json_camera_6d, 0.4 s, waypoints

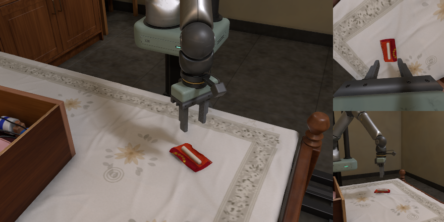R 69 29 835, 1 81 58, -81 35 -47, 50. Camera 638, -1 -81 -59
{"arm": {"position": [0.069, 0.029, 0.835], "rotation": [0.583, 0.470, -0.663, -0.812, 0.347, -0.468], "gripper": 0.050}}

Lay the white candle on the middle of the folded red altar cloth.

{"done": true}
